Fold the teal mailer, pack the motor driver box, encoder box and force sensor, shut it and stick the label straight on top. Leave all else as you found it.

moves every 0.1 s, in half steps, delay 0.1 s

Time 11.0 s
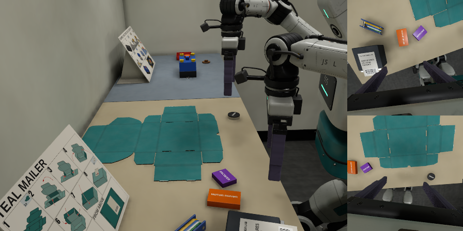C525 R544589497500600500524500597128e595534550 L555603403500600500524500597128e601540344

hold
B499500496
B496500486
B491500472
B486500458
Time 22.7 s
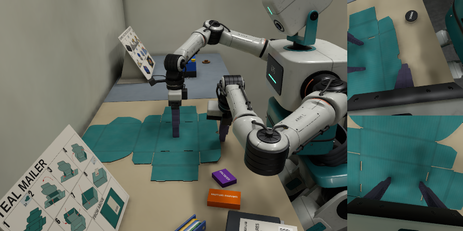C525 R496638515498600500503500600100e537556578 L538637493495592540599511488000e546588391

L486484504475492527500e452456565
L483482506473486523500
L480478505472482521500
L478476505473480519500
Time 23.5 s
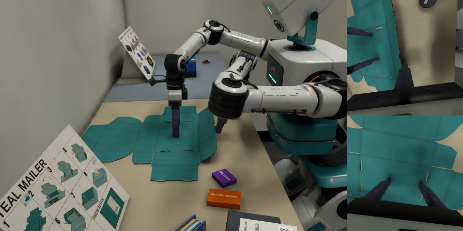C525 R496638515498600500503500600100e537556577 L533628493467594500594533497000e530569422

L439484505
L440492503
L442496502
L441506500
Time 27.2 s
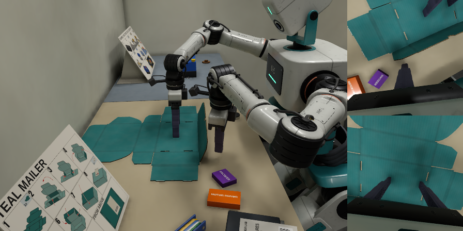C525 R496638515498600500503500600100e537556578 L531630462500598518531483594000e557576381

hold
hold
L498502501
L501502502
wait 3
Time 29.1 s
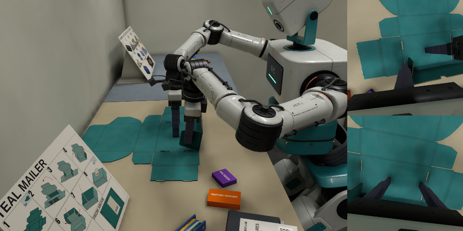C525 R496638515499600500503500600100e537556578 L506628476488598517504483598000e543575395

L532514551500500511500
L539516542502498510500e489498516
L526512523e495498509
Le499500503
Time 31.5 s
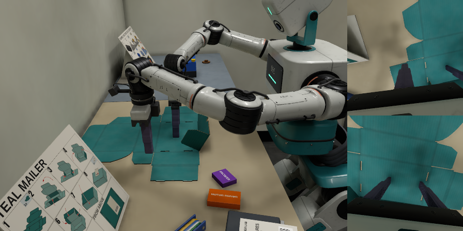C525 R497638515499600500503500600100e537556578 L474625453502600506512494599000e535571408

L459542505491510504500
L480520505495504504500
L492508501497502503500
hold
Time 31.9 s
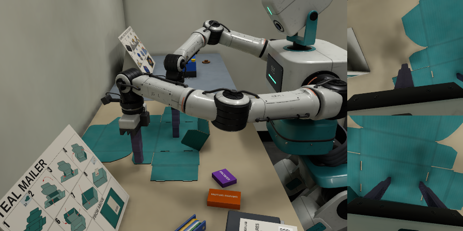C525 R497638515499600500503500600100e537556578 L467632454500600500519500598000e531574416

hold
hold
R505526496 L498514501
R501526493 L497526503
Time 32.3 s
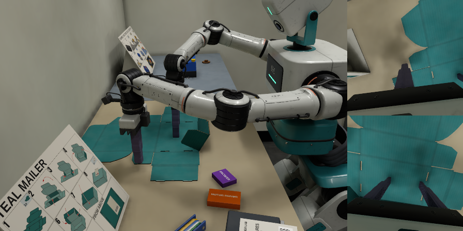C525 R497638515499600500503500600100e537556578 L467632454500600500519500598000e531574417

R500526491 L497532503
L497532503
L497522508
L498510516
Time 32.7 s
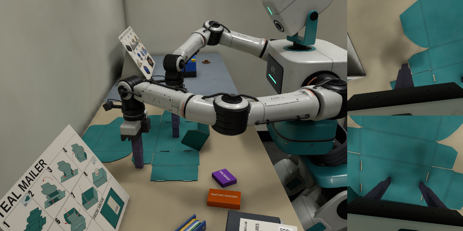C525 R496638515500600500503500600100e537556577 L467638455500600500519500598000e531577417

L500506520
L500506520501500502500
L497504519506502517500e514496463
L497500519510502533500
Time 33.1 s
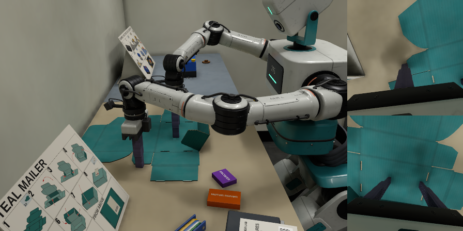C525 R496638515500600500503500600100e537556577 L467638456497600498518502598000e530577418

L497498519514502546500
R500526496 L499494518516504554500
R502526495 L504494518517492547500
L509498516521464523500
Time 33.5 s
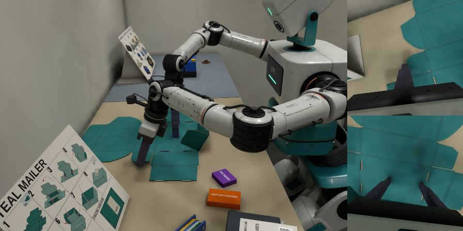C525 R496638515500600500503500600100e537557577 L466637457461592505516502599000e540578399

L509502516525460497500
L507498515526482480500
L505494515526502471500
L505492515526508471500
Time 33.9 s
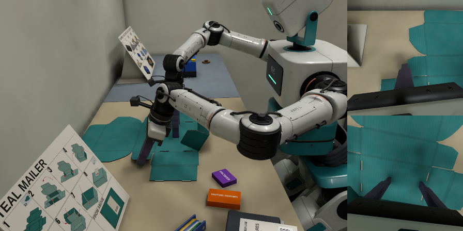C525 R496638515499600500503500600100e537557577 L467636457462592510495487599000e543580395

L503490516522510470500
L500488520515516469500
L498486521513520470500
L498486521511522471500
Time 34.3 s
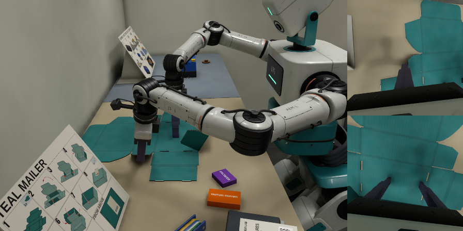C525 R496638515499600500503500600100e537557577 L467633459485596525499475597000e539580399

L497482523506518475500
L498476534499508487500
L500474544493502499500e482470539
L501480550486500502500
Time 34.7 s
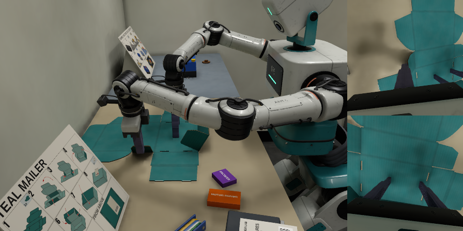C525 R496638515499600500503500600100e537557577 L467628464502596528505472596000e533578412

L500488555483500501500
L500502559483500501500
L500516559483500501500
L500530555485500500500
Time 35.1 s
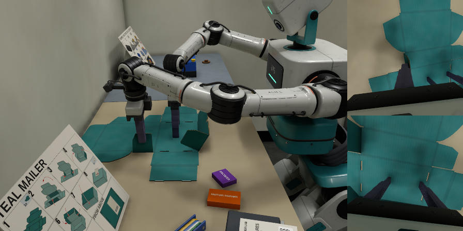C525 R496638515499600500503500600100e536556577 L468626477501599516505484599000e529573423

L500540548489500500500
L499552538
L498548525
L499528512500500500500
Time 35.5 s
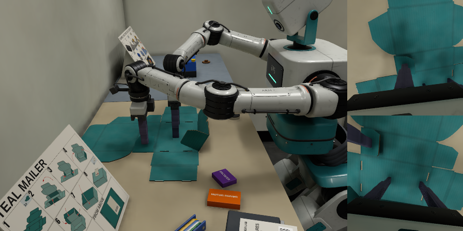C525 R496638515499600500503500600100e536556577 L469635486500600509505491599000e527575434

hold
hold
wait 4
L500488500497500499500
L505450498488500499500
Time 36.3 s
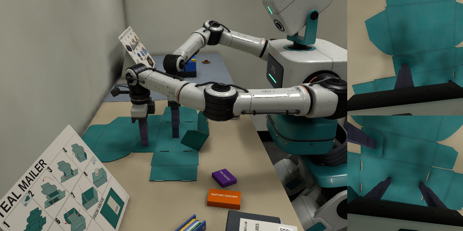C525 R496638515499600500503500600100e536556577 L469636487500600508505492600000e527576435

R501514497 L510416493487500499500e503444525
R503488501499500498500 L516406493491500500500
R504462505500502500500 L529418487496500500500
R503438507499504503500 L557438485
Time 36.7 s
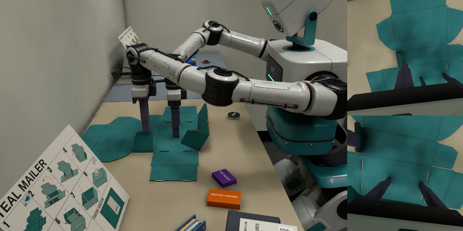C525 R497636515500600500503500600100e537556577 L472619485500600500505500600000e528567438

R502446505 L578462483
R501474502 L588482482e517490425
L574496484
L540500491
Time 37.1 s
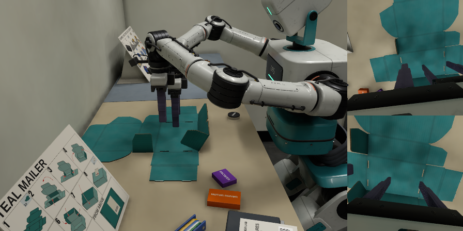C525 R497627516499600500505500600100e539551579 L488611482499600500505500600000e531563424

hold
hold
hold
R516482537496500500460e519486546 L508530527500500500540
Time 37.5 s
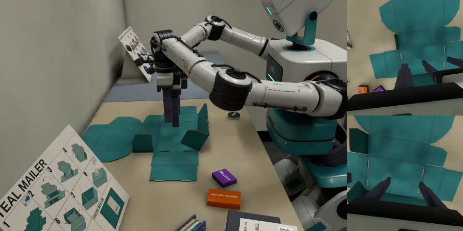C525 R497627516499600500505500600100e539551579 L491611481500600500505500600000e532563421

R531464574491502500460e539478592 L512558552500500500540
R538454590487502499460e552482611 L515572557500502500540
R541456587487500499500e558492605 L512576545500502500540
R548460584488500499500 L509582531500500500540
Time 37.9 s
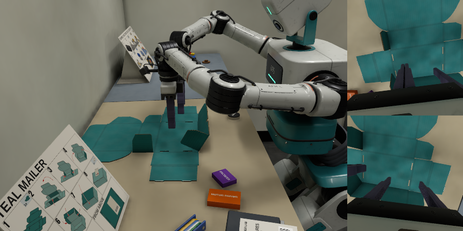C525 R503619531499600492506508600092e546548594 L494623491500600500506500600013e529567425

R559468577490500498460 L506582519500500500540
R577488555493500499460 L501568508500500500540
R595508532495500498460 L501548502503500501538
R603520515496500500460e557512553 L500528500
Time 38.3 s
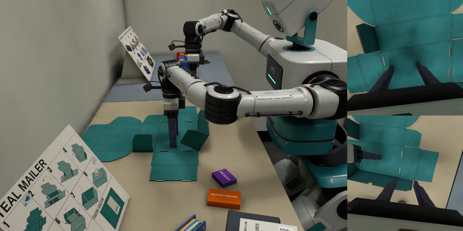C525 R518615545498599485506515599052e560550615 L494637494500600500506500600090e528575428

R594532508497500499460e549512541
R552554499498500496500e518520520
R504576494e486526502
R481586493e473526494
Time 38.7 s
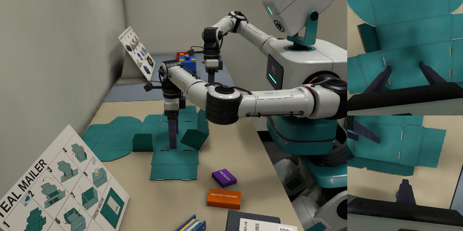C525 R533624546498598483506517598000e570553624 L494637495499600500506500600099e528576428

R475578494 L503528497499500498500
R461536502500500504500
R446492511501500506500
R439470505501502508500
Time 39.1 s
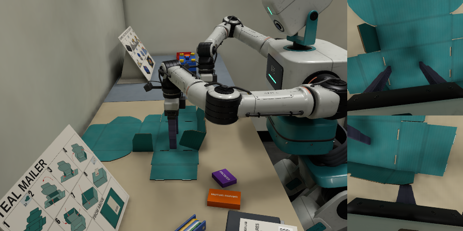C525 R527635545497598483505517598000e564558622 L494637495499600500506500600099e528575428

R439468490501502508500
R446470472500502509500
R452476456500502509500e470476463
R462482445500502509500e470472458
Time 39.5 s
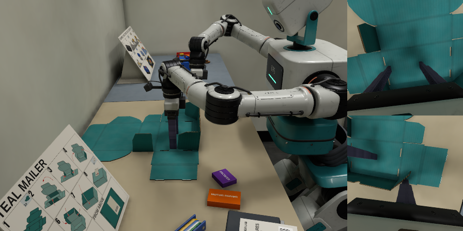C525 R515629542491598483506517598000e560556618 L494637495499600500506500600099e528575428

R475488439500502511500
R491500436500502511500
R508508435500502511500
R525518443498502510500
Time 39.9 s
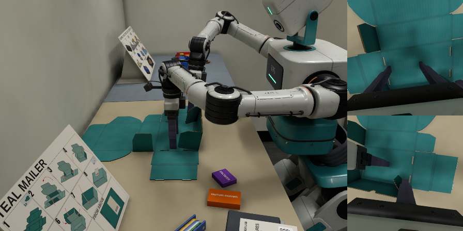C525 R511627529484597485506517598000e553551608 L494637495499600500506500600099e528575428

R532522455498500510500
R522516475
R507506490
hold
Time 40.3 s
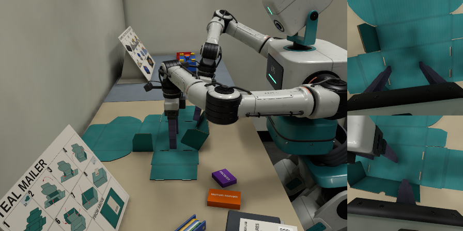C525 R516630521478596484505517598000e550549602 L494637495499600500506500600099e528575428

hold
hold
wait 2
R493498503
R472476510500500496500
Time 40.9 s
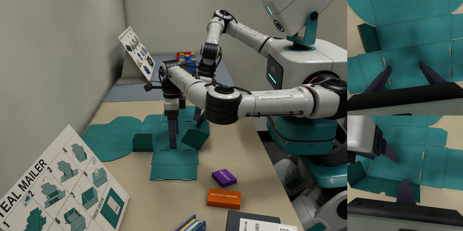C525 R516630521478596484505518598000e550549603 L494637495499600500506500600099e528575428

R451454522500500491500
R449444538500498485500
R458446554500496480500
R468450565499496478500e511500515
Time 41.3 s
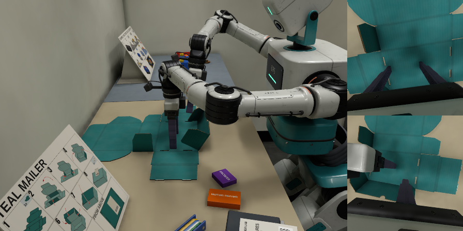C525 R508622526485597484506517598000e551549604 L494637495499600500506500600099e528575428

R469456569500496480500
R455482575505498487500
R439512578508500494500
R429530576511500500500
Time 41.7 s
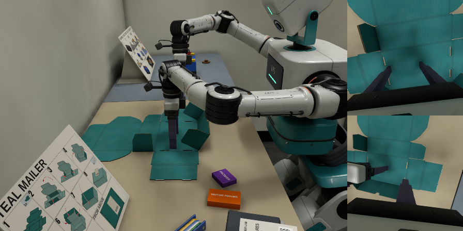C525 R501613541499599484505516598000e553550607 L494637495499600500506500600099e528575428

R425536573512498501500
R422546557513492501500
R421558540515488500500e461522452
R426564520516484502500e459524442
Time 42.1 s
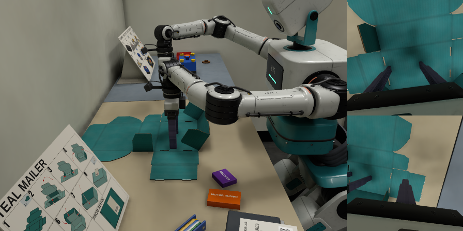C525 R485620556500600491503509600000e548556604 L494637495499600500506500600099e528575428

R437560506512484503500
R458540499508490503500
R479520496
R490508498503498503500
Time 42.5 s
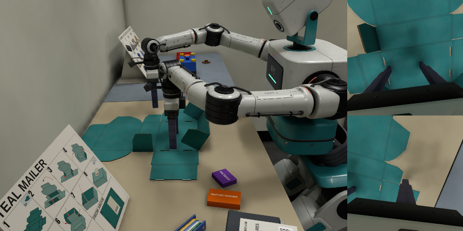C525 R473631559501600499493501600000e540561592 L494637495499600500506500600099e528575428

hold
R497502499500500500500
hold
hold
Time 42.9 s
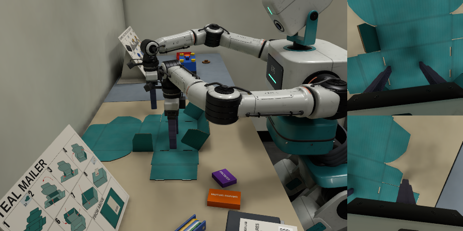C525 R472632559500600500492500600000e539562592 L494637495499600500506500600099e528575428

hold
hold
R497504499
hold
R496504500
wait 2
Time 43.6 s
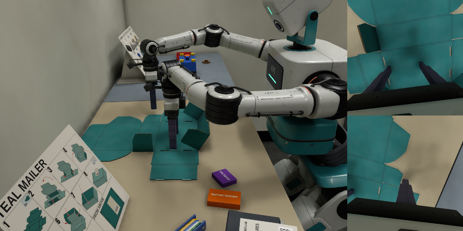C525 R472632559500600500492500600000e539562591 L494637495499600500506500600099e528575428

hold
R498514501 L501528502
R498528501 L501528506
R496534500 L499528507
R495530498500498500500
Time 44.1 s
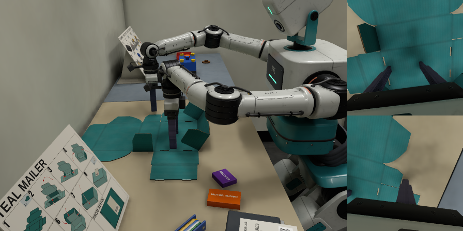C525 R472636558500600500492500600000e539563592 L494637495499600500506500600099e528576428

R495520494
R496510486
R496506482
R495504478497500503500
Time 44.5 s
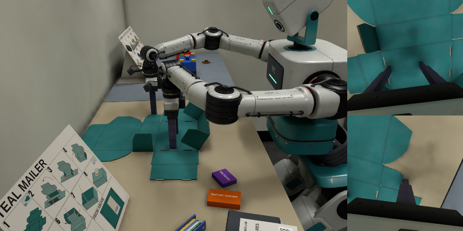C525 R472638558500600501492499600000e538565591 L494637495500600500506500600099e528576428

R495502478495500518500
R495498478493498534500
R497496479491496548500
R498492481490496557500
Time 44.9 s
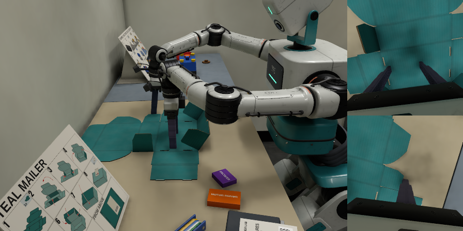C525 R471638557482598502493497600000e542562597 L494637495500600500506500600100e528576428

R504492480486510548500e549482561
R509496481479534522500
R510500483475540498500
R508500483472518482500
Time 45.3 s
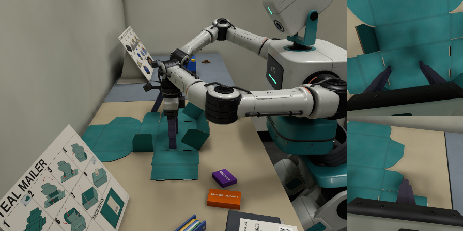C525 R471636557454589501510505599000e551559610 L494637495500600500506500600100e528576428

R505496482471498474500
R503492481471492474500
R501490482475488474500
R500490480481484471500
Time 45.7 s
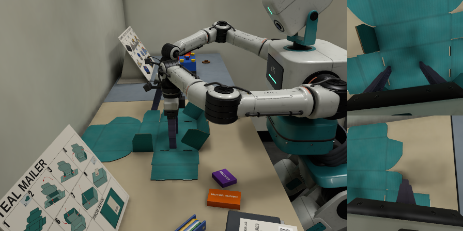C525 R472634556470594484514521597000e551562611 L494637495499600500506500600100e528576428

R497490479484480470500
R495488480486480469500
R496484476491484475500
R496476467500492489500
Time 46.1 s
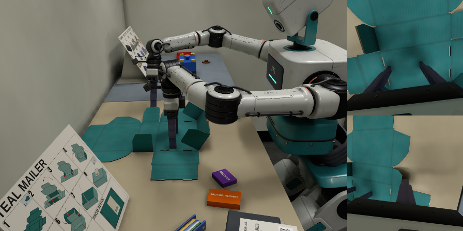C525 R472631553495596471507529596000e545566604 L494637495499600500506500600100e528576428

R496474456507496497500
R494480448513500499500
R493490444517500499500
R494502442520500500500
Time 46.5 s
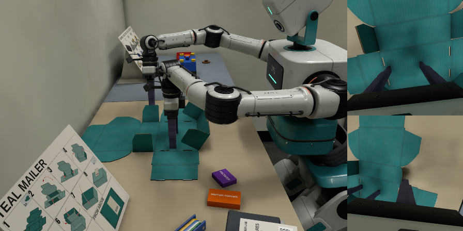C525 R471626543499597478505522597000e540563593 L494637495499600500506500600100e528576429

R494516442518500501500
R493530446515500500500
R494542452510500498500
R495552460
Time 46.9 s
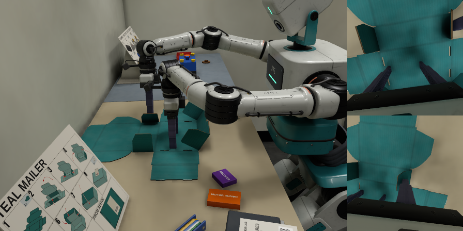C525 R471629531500600490505510599000e535562578 L494637495499600500506500600100e528576429

R497548473e496514482
R497526488
R497508497
R497506499500500500500 L502528504
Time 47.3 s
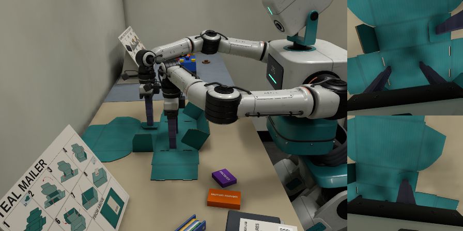C525 R470636526500600491505509599000e534565572 L494637495499600500506500600100e528576429

hold
hold
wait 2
R498490501502500499500
R502460504509500500500
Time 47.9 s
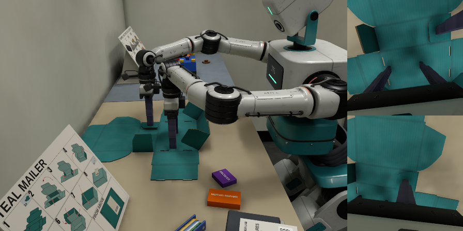C525 R470636526500600492505508600000e534565572 L494637495499600500506500600100e528576428

R506436504513500499500
R511428504511500500500
R511428506506500499500
R514430507
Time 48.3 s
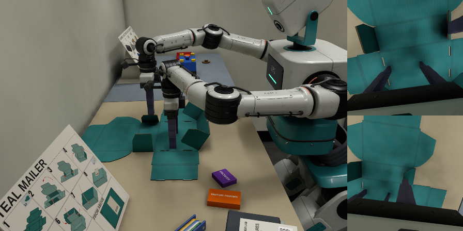C525 R472622527499600499505501600000e535559569 L494637495499600500506500600100e528576429

R511444506
R504474505
hold
hold
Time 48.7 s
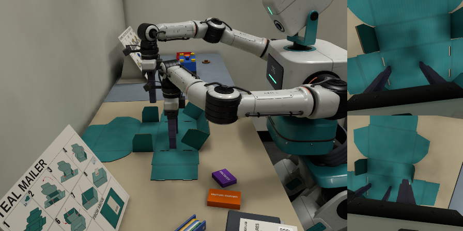C525 R475612528499600500505500600000e537553569 L494637495499600500506500600100e528576428

hold
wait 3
R496504502
hold
hold
